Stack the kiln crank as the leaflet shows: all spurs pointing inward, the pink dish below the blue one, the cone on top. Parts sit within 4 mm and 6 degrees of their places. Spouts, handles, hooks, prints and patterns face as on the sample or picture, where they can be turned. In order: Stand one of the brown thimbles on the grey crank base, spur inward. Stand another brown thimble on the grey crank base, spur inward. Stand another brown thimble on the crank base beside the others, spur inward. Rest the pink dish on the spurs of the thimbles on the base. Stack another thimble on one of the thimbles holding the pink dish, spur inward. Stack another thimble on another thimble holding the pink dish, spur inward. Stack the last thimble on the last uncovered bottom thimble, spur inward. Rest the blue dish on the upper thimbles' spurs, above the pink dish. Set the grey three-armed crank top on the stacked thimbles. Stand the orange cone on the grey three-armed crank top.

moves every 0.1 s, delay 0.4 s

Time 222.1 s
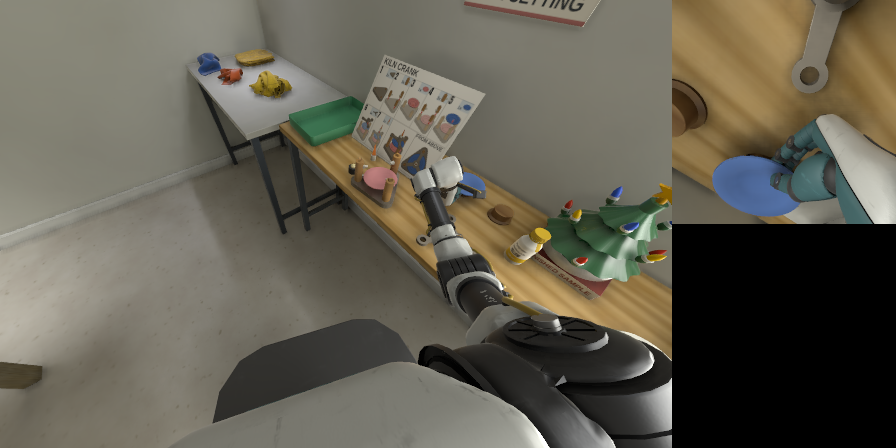C553 R610640395573529562477596481002t515537626i524554627m507554626r490540566l478539560e567610296

R499489499506500493500r500500497l501500498
R496485498507500492500r500500497l500500498
R485481492r500500497l500500498
R473477485
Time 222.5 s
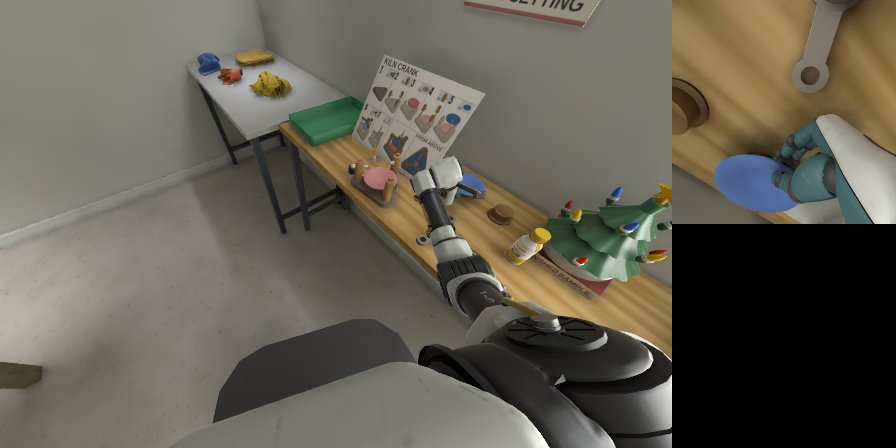C553 R610640395574527562480596483000t515541624i523554626m508554625r490540563l479539557e567610295

R462475479i499483492r500501497l500501498
R456474476500500499500
R453475475
R452474475r499501499l500501499
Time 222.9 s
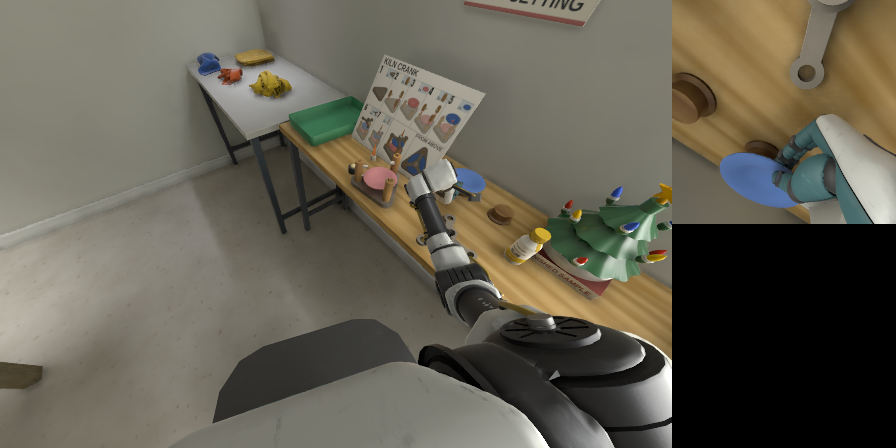C553 R606633393575517564487599489000t514541624i520554626m507554625r490540560l479539554e566613292

R453475475500500500500
R452474477
R451474485t504530485r500501499l500501499
R450472497
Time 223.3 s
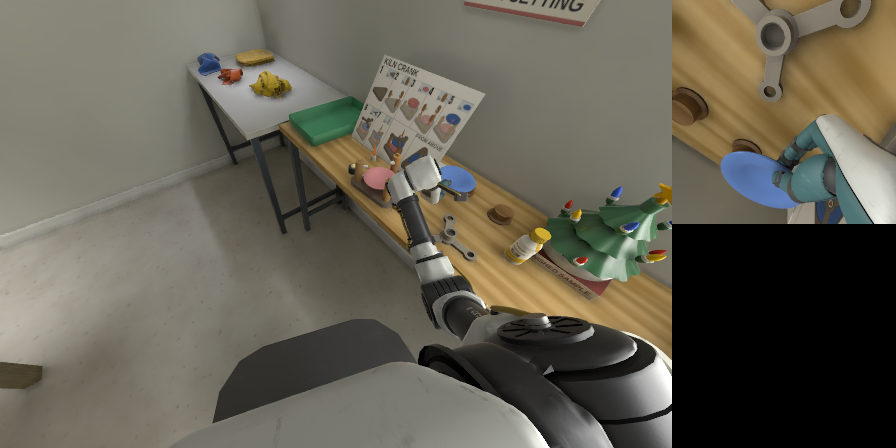C553 R589624384575516564488599489000t514541624i518554625m507553624r490541557l479540552e560618287

R451472511500499499500
R453474522
R456475528t503530485i502483492r500501499
R457475530501500500500
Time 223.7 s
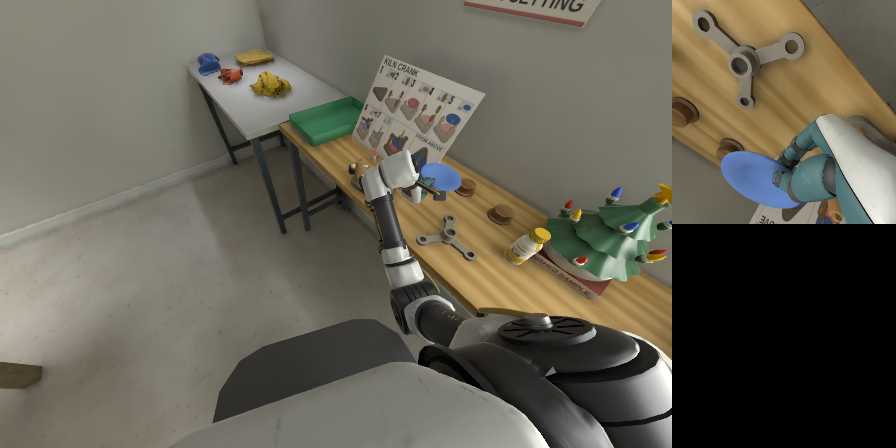C553 R570614377575517564487599489000t514540624i518554625m507553624r490542556l478542551e543622286

R458474530
R458477529
R459490528
R464507525500499500500
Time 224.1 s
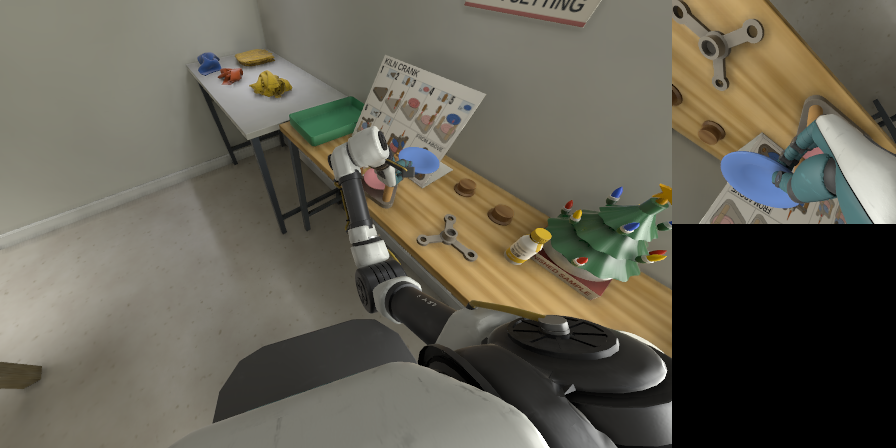C553 R552604386574516565488599489000t514540624i518553625m507553624r490543556l478542551e525613294

R477528515t502530485i502482492
R490540506
R499540499
R501526498i500486494m498485492
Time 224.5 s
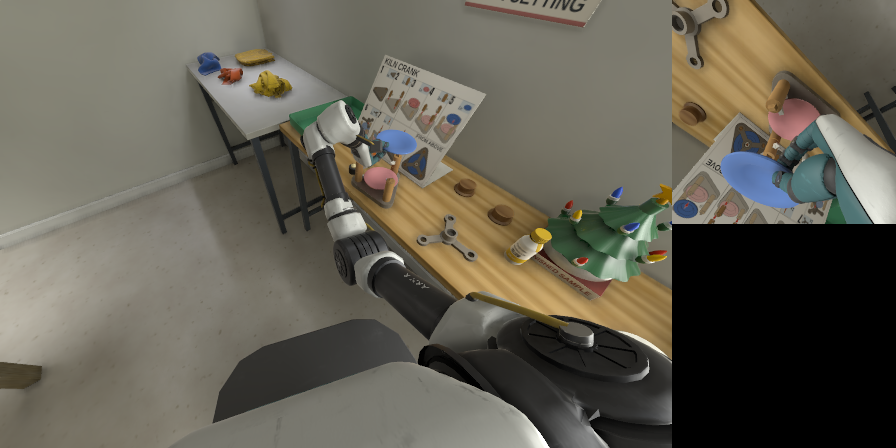C553 R535598398575516565488599489000t514540624i517553625m507553624r490543555l478542551e513600304

R500512498
Ri498489495m499486492
Ri497492497m501487493
hold
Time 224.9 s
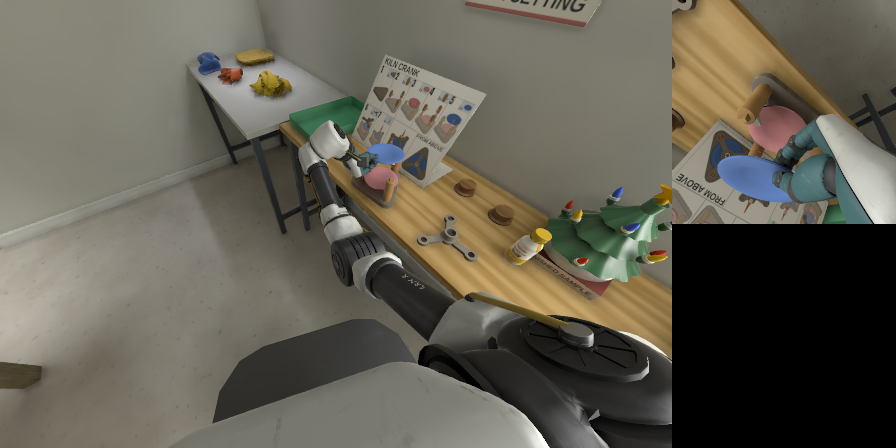C553 R531613401574516565488599489000t514540624i522553625m507554625r490543555l478542551e512600303

Ri497489496m501486493
R500500498502500501500t504529486i497489495m499484491
R501504497504500503500m497482490
R501509496504500504500
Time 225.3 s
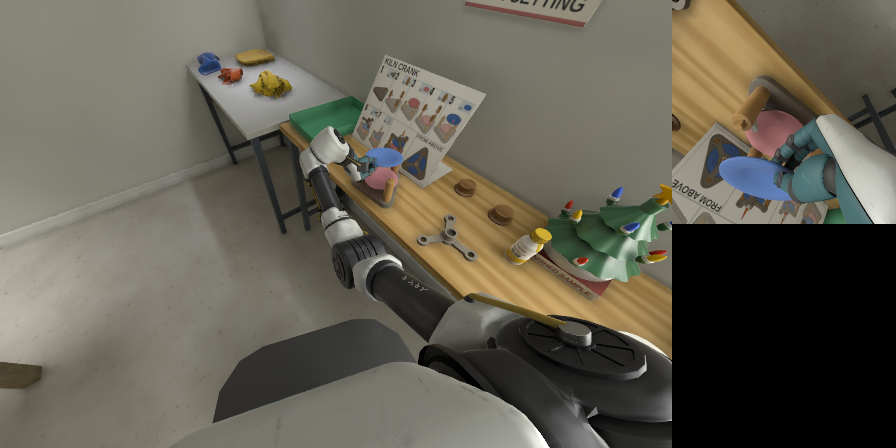C553 R531615401574516565488599489000t512541624i524553626m506555625r490543555l478542551e512601302

R500514497503500503500t508529486m502486492
R500518498
R500520499
R499516499500499501500
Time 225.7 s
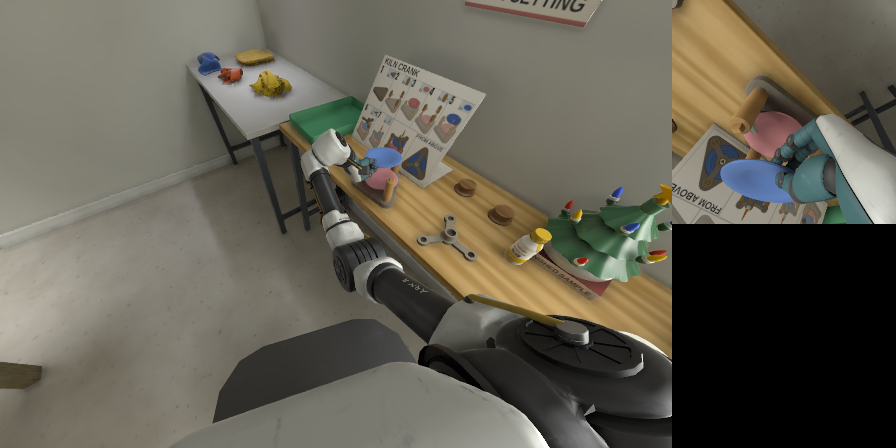C553 R532616401574516566485599492000t510541624i524553625m503555625r490543555l478542551e513602301

R499509499498499504500
R500503499496499505500t509529486i497489495m501484492
R500500499495499505500
R499500498496500504500
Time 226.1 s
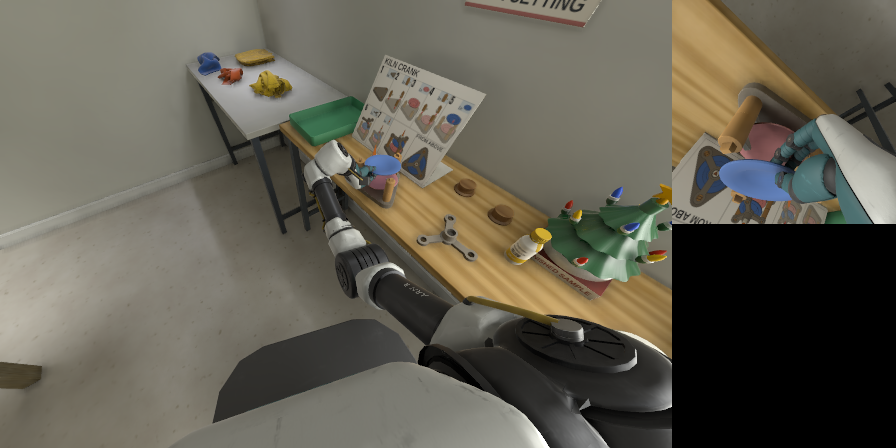C553 R532624400573516566483598494000t510541624i524553625m504555625r490543555l478542551e514605299

R499499498
hold
Rt509529486i496487495m502485492
hold
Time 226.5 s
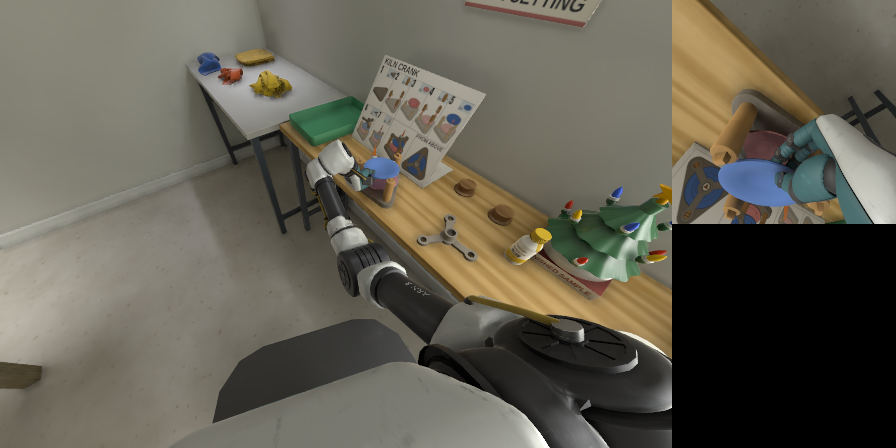C553 R532627401571525566477597489000t511541624i525553625m503555625r490543555l478542551e515605300

Rt510528487
R500499498500499500500t509526488m501486492
R501499497500497500500i497487494
R502500496500497500500t509525489i497488494
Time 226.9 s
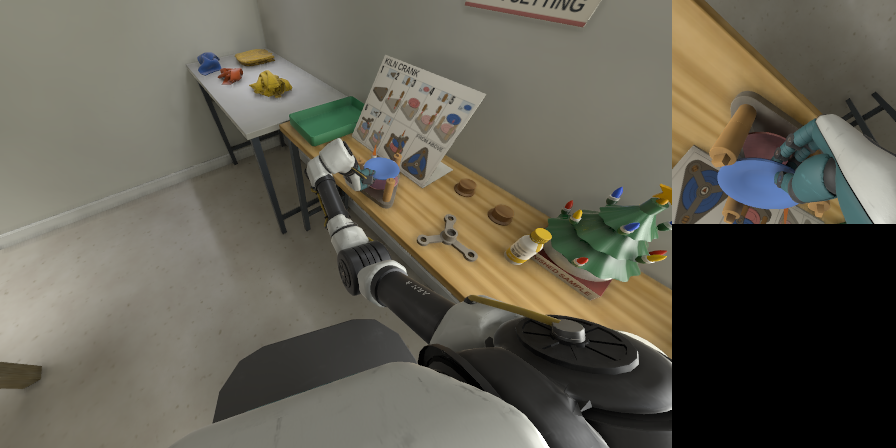C553 R532627400571526565476596488000t511541624i525553626m504555626r490543555l478542551e515605300

R502500496500497500500t509524489m503488493
Ri495488495
Rt508523490m502487493
Rm499486492
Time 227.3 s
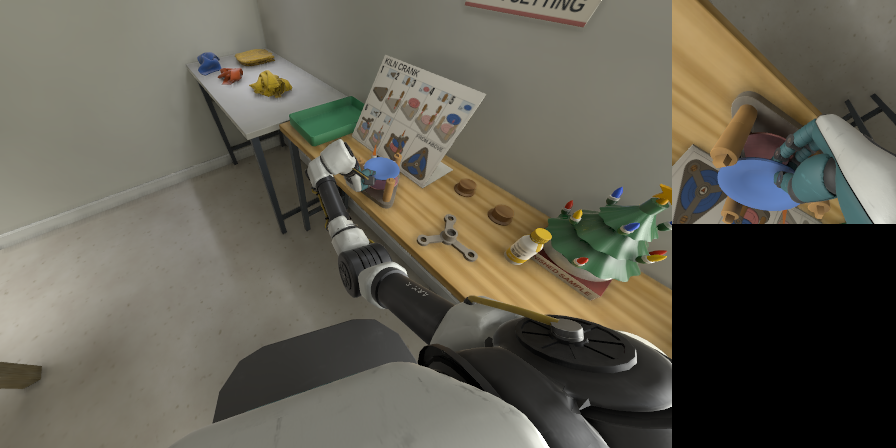C553 R532627400569526567476596487000t512541624i525553626m502555625r490543555l478542551e515605299

hold
hold
R499499500500501501500
R498499501500502501500
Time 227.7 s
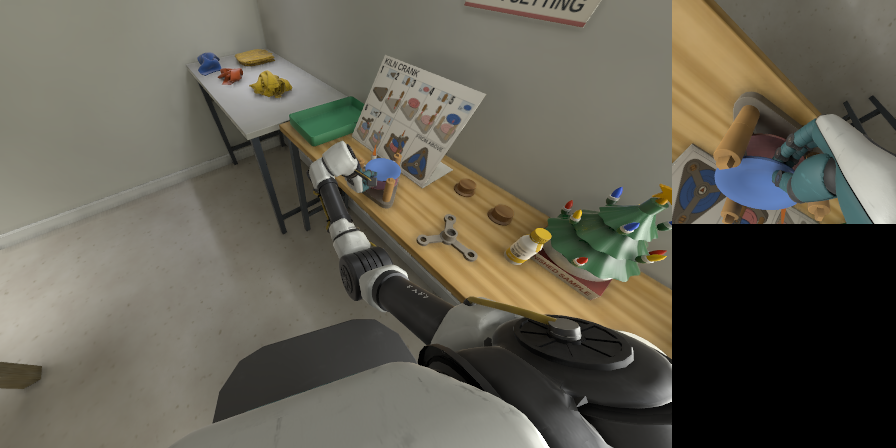C553 R533628400568526568477596487000t515541624i524554626m507555625r490543555l478542551e516607298

R497499501500503500500
R497499501500503500500
R497499501500503500500
R497498501500503500500
hold
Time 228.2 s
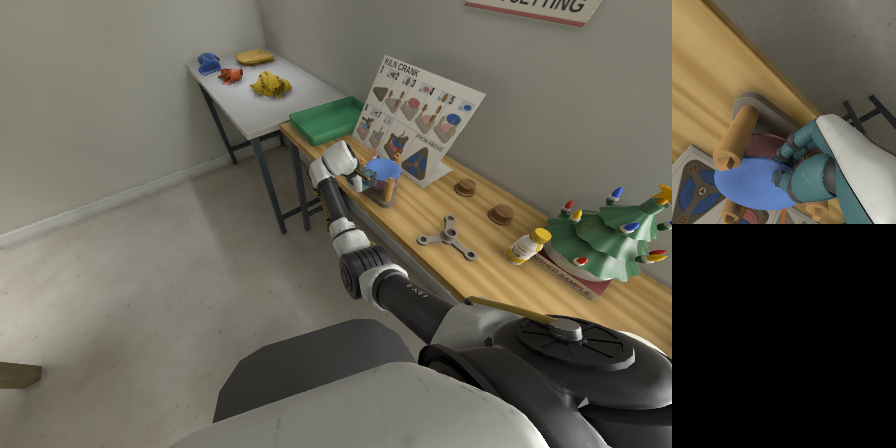C553 R533628400569526568476596487000t515541624i524554626m507555625r490543555l478542551e516606299

Rt505517493i498491496m499489494
R500499499t502506498i499497499m499496498
Rt500499500i500501500m500501500
Rt500497500i500503500m500503500
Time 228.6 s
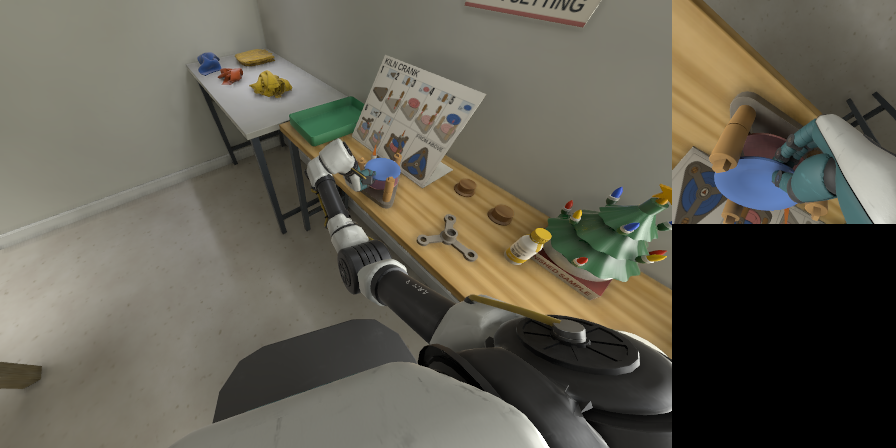C553 R532628401572526564476596488000t515541624i524554626m507555625r490543555l478542551e515604301

Rt500496500i500505500m500505500
Rt501495500i500506500m500505500r500498504l501498503
Rt501495500i500504500m500502500r500499503l500499503
Rt501497500i500501500r500498507l501498505
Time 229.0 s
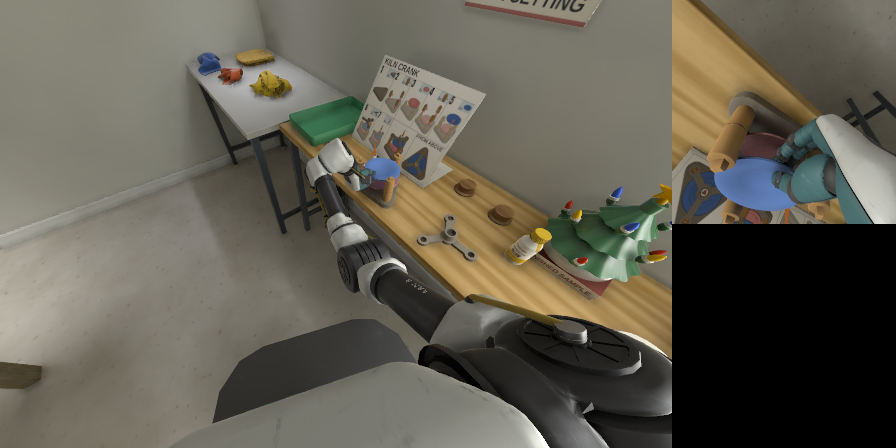C553 R532628401572526564476596488001t514539624i523555626m506556626r490543555l478542551e515603301

R498497498t500499500r500499504l500499503
R493496493
R487493488r500500502l500500502
R483486485
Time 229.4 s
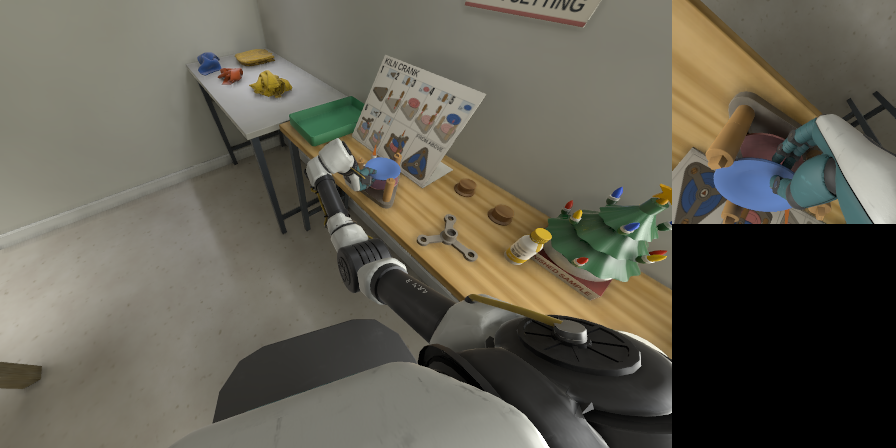C553 R532628401572526564476596488012t515534624i524560626m507561626r490541558l478541553e515603301

R482476485t500495500i500506500m500506500r500500502
R487462489t500483500i500516500m500518500r500500502l500500502
R493451493t500479500i500521500m500521500r500500502
R504449498501502504500l501500501
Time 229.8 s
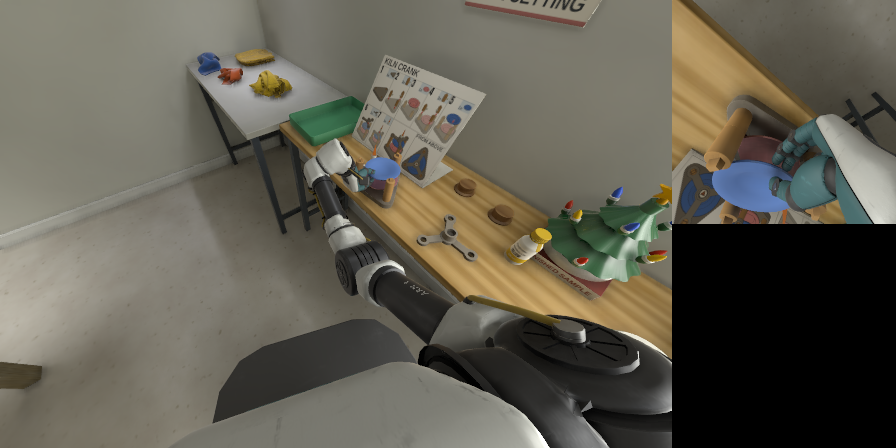C553 R529627399572526564476596488012t515533624i523560626m507560625r490540563l478540556e513604299

R514456500501504508500
R524472502501506513500
R529489502501508516500
R531500501501508518500
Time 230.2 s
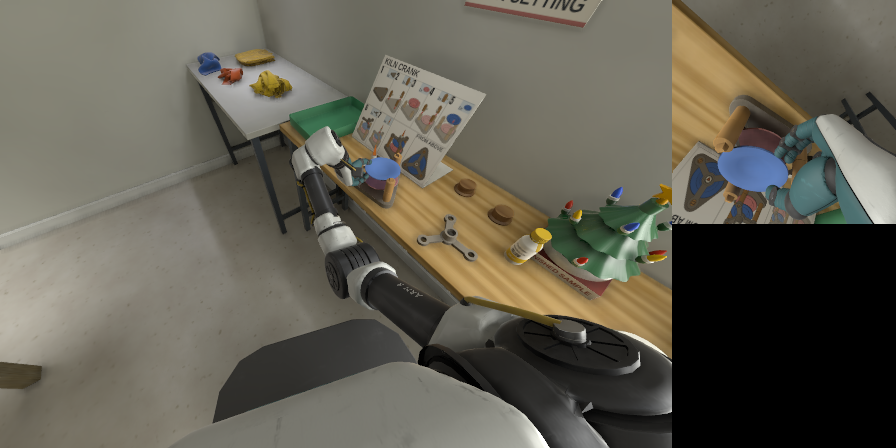C553 R525614395572526564476596488042t515519625i524575626m507576626r490540565l478540559e509602299

R531501501501508518500
R530501499500508518500
R528501498500508518500
R526501496500507518500
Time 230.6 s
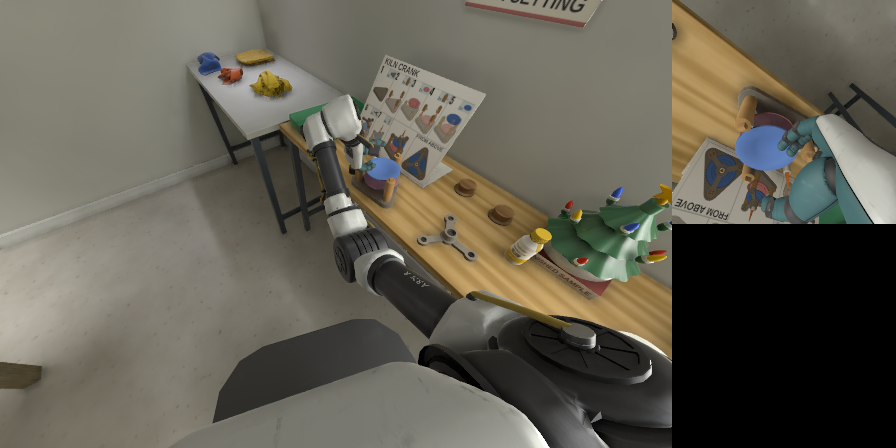C553 R533603395571537559459591492056t515511624i524582626m507582625r490540566l479540559e515599305

R525502495501507518500
R523502493500507518500
R522502492499506518500
R519502489498505519500
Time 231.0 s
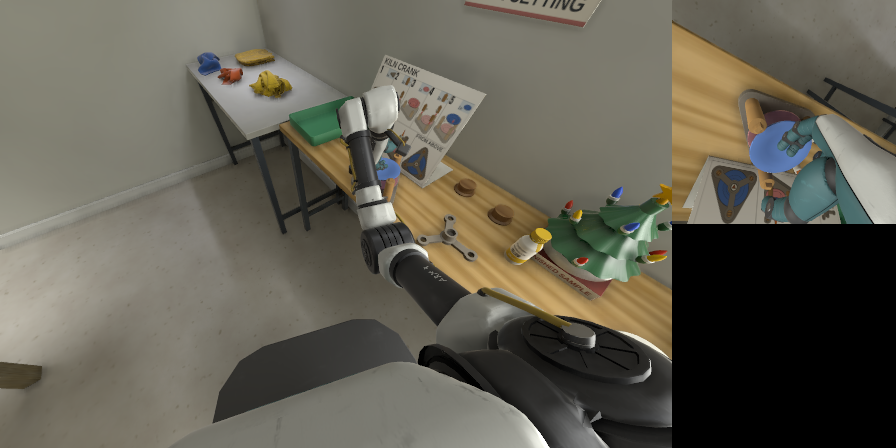C553 R545605395566555552437578498057t515511624i524582626m507582625r490540566l479540559e529600309

R517502486497505519500
R514502483496504519500
R511502480494503518500
R507503476493502518500
